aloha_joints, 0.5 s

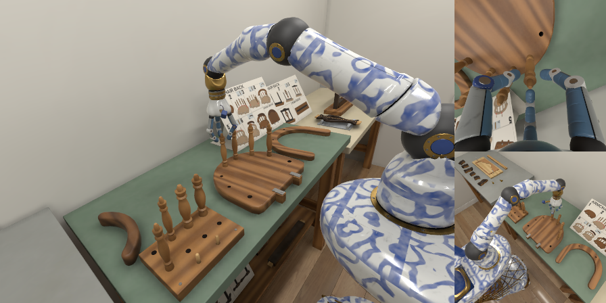R joints -7 55 -25 58 22 71 -40, 664 -48 170, 0 1 -100, 91 42 0, 39, tips 0 -28 147, 24 14 147, -24 14 147. Torso joints 569. Base. Camera 85 533 537, 61 -64 -47, -75 -65 -9
[-0.119, 0.960, -0.429, 1.011, 0.376, 1.240, -0.701, 0.27, 0.000, -0.028, 0.147, 0.024, 0.014, 0.147, -0.024, 0.014, 0.147, 0.569, 0.000, 0.000, 0.000]

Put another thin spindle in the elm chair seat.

[-0.287, 0.660, -0.447, 1.378, 0.347, 0.983, -0.653, 0.28, 0.000, -0.028, 0.147, 0.024, 0.014, 0.147, -0.024, 0.014, 0.147, 0.569, 0.000, 0.000, 0.000]
